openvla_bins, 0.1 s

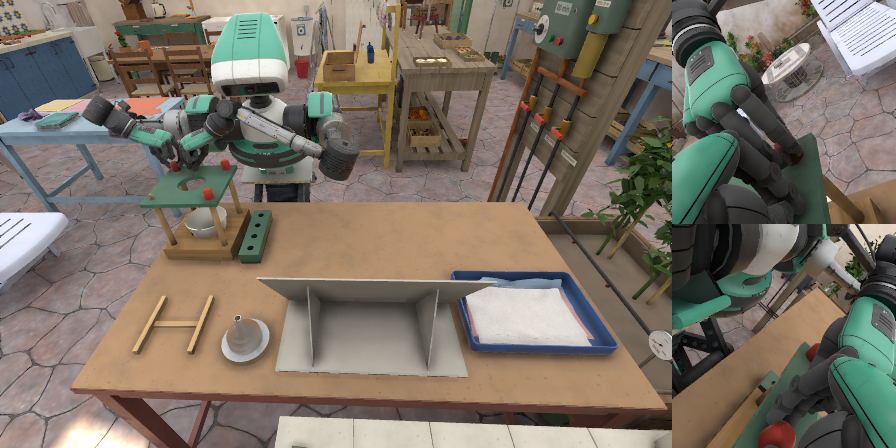R -501 -189 981, 16 75 65, 97 -23 2, 17, tips 15 30 124, 24 60 125, 7 64 126, -10 43 56, -22 42 51. L -431 -178 980, -18 78 60, 97 3 26, 0, tips 15 -49 121, 23 -48 125, 6 -50 124, -10 -43 56, -22 -42 51. Base. Camera 696, -3 -77 -63

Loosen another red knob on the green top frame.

128 128 128 128 128 128 6 128 125 130 128 130 129 128 129 128 128 128 128 128 128 128 128 130 129 128 128 128 0 127 132 131 129 125 129 128 126 130 128 127 127 128 128 127 128 128 128
